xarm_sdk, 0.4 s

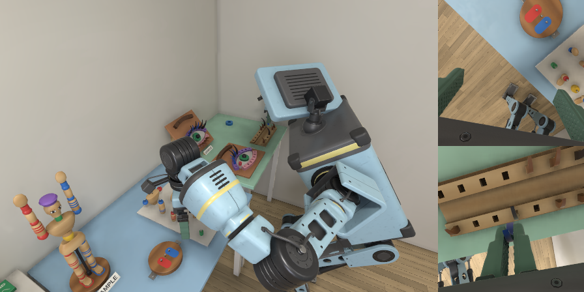R 331 -555 860, 1 -1 -100, -25 -97 1, 8. L 501 427 997, 1 0 -100, 34 -94 0, 110. Base. Camera 299 818 1492, 22 -82 -53, -97 -26 -1
right.set_servo_cartesian([330.7, -555.5, 859.8, 179.4, -0.5, -14.4])
right.set_gripper_position(63)
left.set_servo_cartesian([500.6, 427.1, 997.1, 179.9, -0.7, 19.9])
left.set_gripper_position(850)
base.move(0.0, 0.0, 0.0)

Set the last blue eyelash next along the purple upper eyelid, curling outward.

right.set_servo_cartesian([381.9, -455.5, 855.4, 179.7, -0.3, -19.5])
right.set_gripper_position(0)
left.set_servo_cartesian([500.4, 427.2, 997.4, 179.9, -0.8, 19.9])
base.move(0.1, -0.1, 0.0)
